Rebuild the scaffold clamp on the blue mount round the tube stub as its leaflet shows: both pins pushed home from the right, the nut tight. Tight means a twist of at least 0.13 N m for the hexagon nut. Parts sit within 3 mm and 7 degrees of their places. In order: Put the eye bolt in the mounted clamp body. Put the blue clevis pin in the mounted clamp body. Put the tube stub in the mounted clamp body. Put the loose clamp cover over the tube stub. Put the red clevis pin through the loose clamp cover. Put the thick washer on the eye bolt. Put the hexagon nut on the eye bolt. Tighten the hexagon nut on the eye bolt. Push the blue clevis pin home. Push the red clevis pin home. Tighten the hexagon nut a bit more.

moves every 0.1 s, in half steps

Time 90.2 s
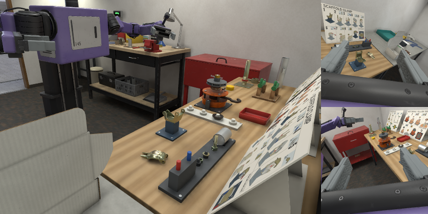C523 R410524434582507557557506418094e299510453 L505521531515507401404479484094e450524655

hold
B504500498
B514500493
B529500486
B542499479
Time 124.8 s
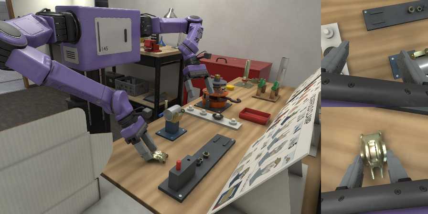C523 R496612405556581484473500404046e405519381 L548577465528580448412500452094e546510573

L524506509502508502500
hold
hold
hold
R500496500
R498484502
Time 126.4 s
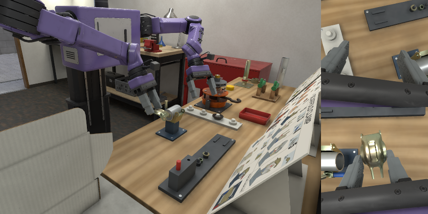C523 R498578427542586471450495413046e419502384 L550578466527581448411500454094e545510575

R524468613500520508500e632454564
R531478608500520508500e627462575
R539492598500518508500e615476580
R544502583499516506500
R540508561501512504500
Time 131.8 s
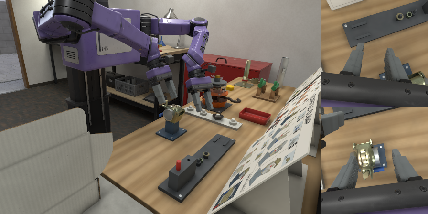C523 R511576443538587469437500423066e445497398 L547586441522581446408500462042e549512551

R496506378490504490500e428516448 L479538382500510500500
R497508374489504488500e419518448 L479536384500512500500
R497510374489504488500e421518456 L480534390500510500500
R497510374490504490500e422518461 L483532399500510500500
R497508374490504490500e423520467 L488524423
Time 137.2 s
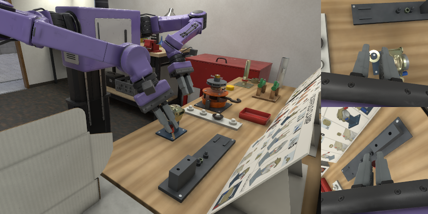C523 R511573382553584487418546465012e402504382 L530573459534582454420500440022e548504555

R492516541539518492500 L453504565502488502500
R491516543539518492500 L467506546502490500500
R492516547539516492500 L483504524
R492518547539516492500
R492520549540516494500e481526498 L498500502500500500500
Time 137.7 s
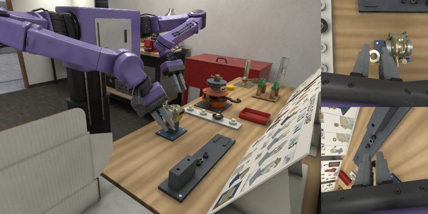C523 R509577392558582505419558492012e398507381 L525573467537582457424500436022e548503557

R491520551540518494500e481524498 L500500500e500506500
R491520553537518492500
R491520553537518492500
R492522557539516492500
R491522555539516492500
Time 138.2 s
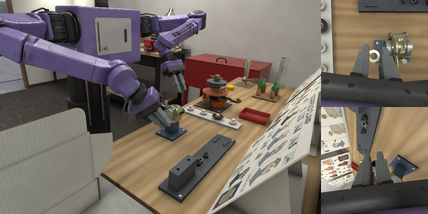C523 R508582404564574520423560521012e395512381 L525573467537582456423500436022e548504558

R490526557539516492500
R490528557537518492500
R488532560535516492500
R492532559533516493500
R497526552527512494500
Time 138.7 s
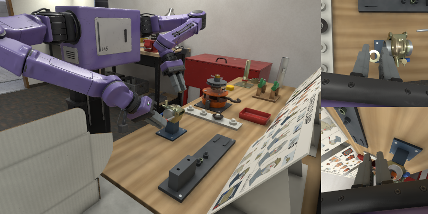C523 R505589417571563530431555547012e393517381 L525573467537582456423500436022e548504558

R503518544520508496500
R505510532
R507504521
hold
R503500503500500500500
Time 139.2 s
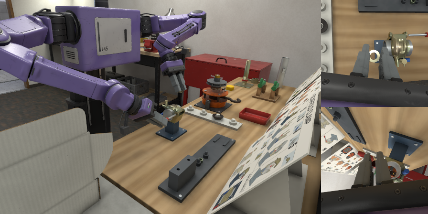C523 R507590423573560533433553552012e395519381 L525573467537582456423500436022e548504558

hold
R500500500
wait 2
R500500502
R503502503502502500500
R506502507
R508500507
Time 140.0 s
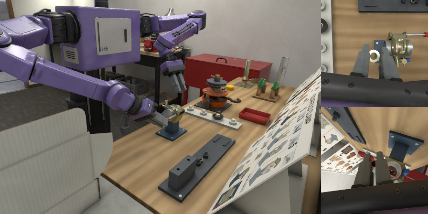C523 R507591424573560532434552553012e396520381 L525573466537582456423500436022e548504558

R508500509
R506500511
R508500510
R508498510
R508500510
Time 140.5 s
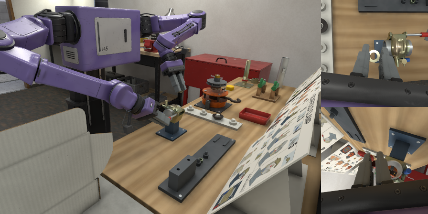C523 R509591426573560532434552553012e397522382 L525573466537582456423500436022e548504558

R508500510
R508500510
R508500510
R508500510
R508500510
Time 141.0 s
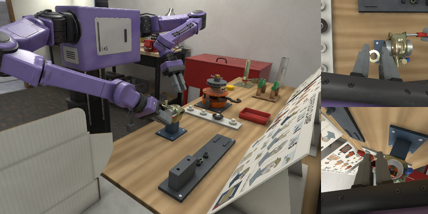C523 R511591428573560532434552553012e399524382 L525573466537582456423500436022e548504558

R508500510
R508500510
R508500510
R508500510
R508500510
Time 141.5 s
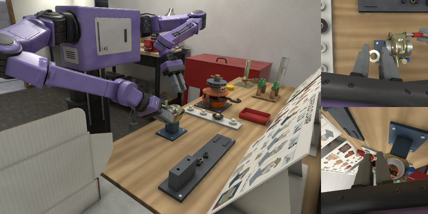C523 R513591431573560532434552553012e401526382 L525573466537582456423500436022e548504558

R508500510
R508500510
R508500510
R508500510
R508500510
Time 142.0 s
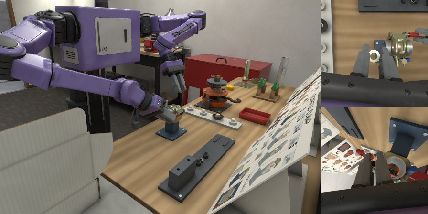C523 R515591433573560532434552553012e403527382 L525573467537582456423500436022e548504558

R508500509
R508500510
R508500510
R508500510
R506500507
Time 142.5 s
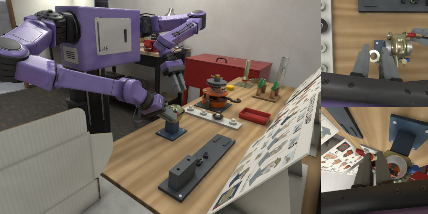C523 R516591435573560532434552553012e405528383 L524573466537582456423500436022e548504558

R500500500
hold
hold
hold
hold
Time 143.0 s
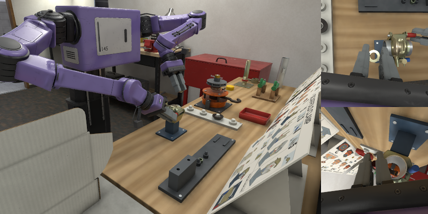C523 R516591435573560532434552553012e405528383 L525573467537582456423500436022e548504558

hold
R500500500500500500510
R500500500500500500508
hold
hold
R498498498 L496500499
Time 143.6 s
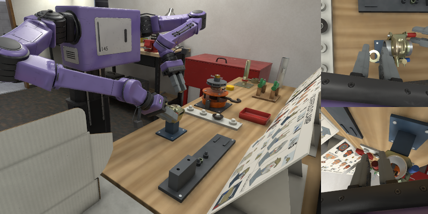C523 R516591435573560532434552553020e405528383 L525573467537582456423500436022e548504558

R492494493 L489502494
R485490487 L475506487
R476486474499502504500 L456510475
R478486464500504508512 L440512466
R492492453501508516500 L430512462
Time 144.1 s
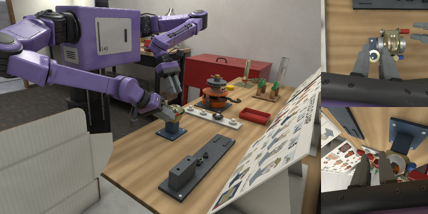C523 R513588431572562531433551554024e401524382 L518575463537582456424500436022e548503548

R513502446502514526500 L435512465
R535510441501518535500 L451510474
R547516441500520539500 L468508484
R551516442500520539500e575482508
R549516442502520538500
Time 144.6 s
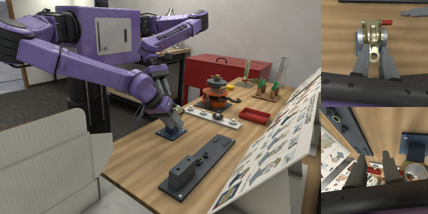C523 R519591418559577524430534563032e412517382 L508577457537582456423500436022e546504534

R549516440502522538500
R549516440503522540500
R551516440501522541500 L500500500
R549514442500522539500
R546514447500520537500
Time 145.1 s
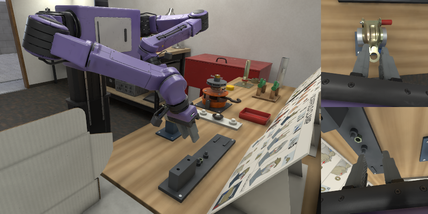C523 R530594404535592517435511575032e432515388 L507577457537582456423500436022e546504534

R537510453500518531500
R527508465501512522500
R518504478501508514500
R510502490499504506500
R503500495
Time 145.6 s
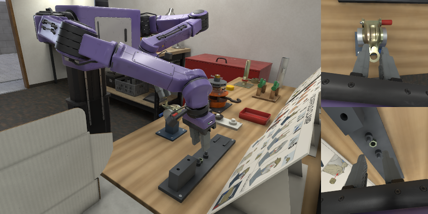C523 R537596397521597516441500581032e445517396 L508577457537582456423500436022e546504534

hold
hold
hold
L502500498
L505502495
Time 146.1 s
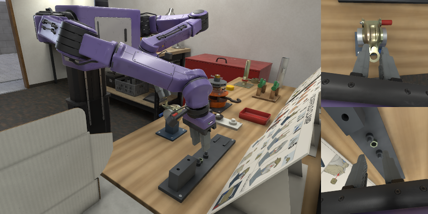C523 R536596397521597515441500581032e445517396 L508577457537582456423500436022e546504534

L507502492
L508504490
L508504490
L508506490
L506506491
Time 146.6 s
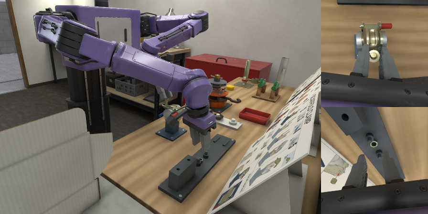C523 R536596397521597515441500581032e445517396 L510578455537582456423500436022e547505533

L503508495
L502510498
L500510500
L500510500
L500510500
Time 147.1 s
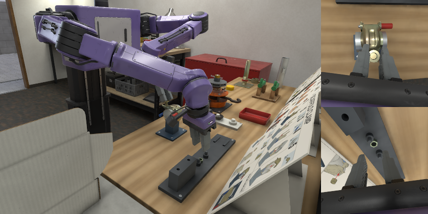C523 R536596397521597515441500581032e445517396 L510580454537582456423500436022e546506533

L500512500
L500512500
L500510500
L500510500
L500510500
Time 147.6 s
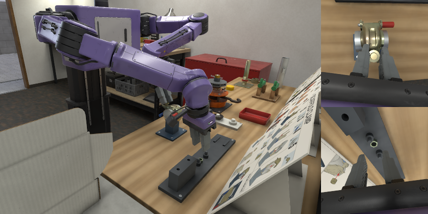C523 R536596397521597515441500581032e445517396 L510583454537582456423500436022e546507532

hold
hold
hold
L500500500500500500514
hold
hold
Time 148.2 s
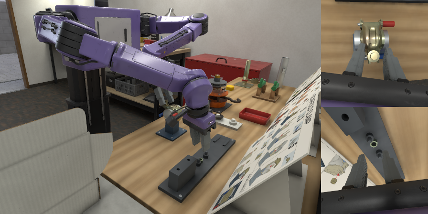C523 R536596397521597515441500581032e445517396 L510583454537582456423500436036e546508532

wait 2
R500506502 L498494502
R503516503498502502500e508514507 L495484505
R508536507497504505500e516524517 L494470511
R512554508497506507500 L496456517
R512562508497506505500 L511454522500502500500
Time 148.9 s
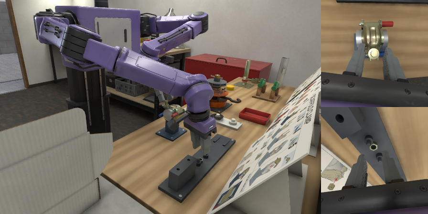C523 R538602398519597514443500582032e448521399 L509579456537582456423500436036e547505534

R510560508497504505500 L533462530500506500500
R508544507 L565478535498510500500
R507528505498502500468 L592494540498512500500
R503514503 L611504542500514498500
L618510544500514498500
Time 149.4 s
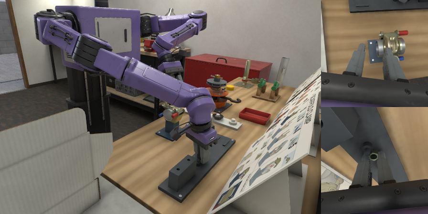C523 R539611399517598512445500583016e453526404 L524574464533582453419500442036e548504557

R500504500 L620510544500516498500
L619512542498516500500
L615510541498514500500
L608510538500512500500
L588508530500510498500
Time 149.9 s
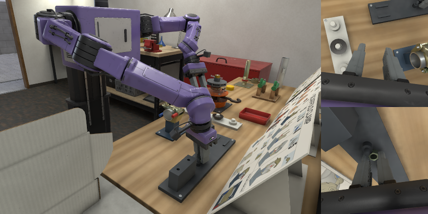C523 R539611399518598512445500583016e453526404 L550577473528581449413499451036e542508581

L562506522500508498500
L535504511
hold
L506500501
hold
hold
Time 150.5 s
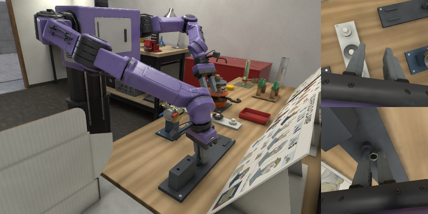C523 R539611399518598512445500583016e453526404 L559577476527581448411500455036e540509585

R500498500
R500488500
R498472502
R497452505
R491434516e484462475
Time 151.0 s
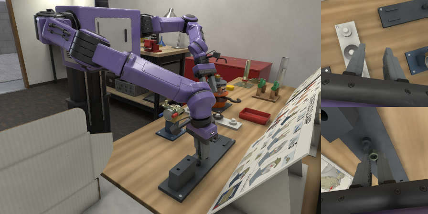C523 R539605400518598511445500583016e451523402 L559577476527581448411500454036e540509585

R490418529
R483408547
R476406560
R465414577
R457426587e470440482 L498500500
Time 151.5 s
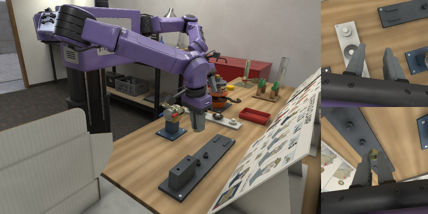C523 R534586412518598511445501583016e445509396 L559577476527581448411500454036e540509585

R451440596e473446487
R448448601e476448493
R445456604e484450499
R443464606e489454504
R443476606500498502500e496460509
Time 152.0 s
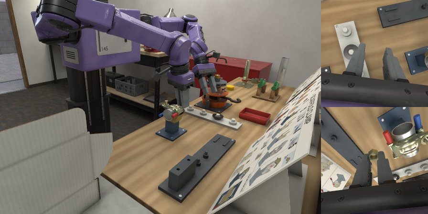C523 R522575434518598511445501583016e440497395 L558578476527581448411500454036e540509585

R443490606e503464514
R447504604e512474518
R451512594e516482519
R460514572
R472510549
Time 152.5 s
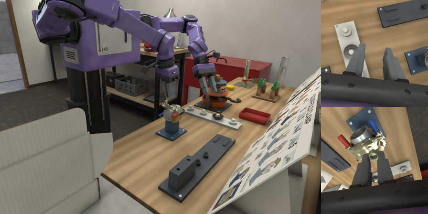C523 R512576455517598511444501583016e442491398 L559577476527581448411500454036e540509585

R485506526
hold
hold
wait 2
R500502500
hold
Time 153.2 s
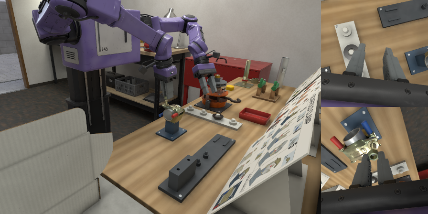C523 R510577457517598512444500583016e443490399 L559577476527581448411500454036e540509585

R500504500
hold
R500504500
R500506500
R500508500
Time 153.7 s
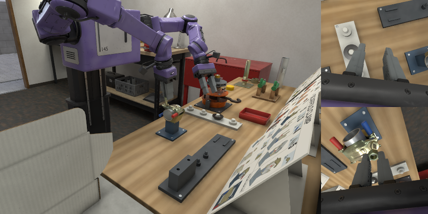C523 R510578457517598511444500583016e443490399 L559577476527581448411500454036e540509585

R500510500
R500510500
R500510500
R500508498
R500510498
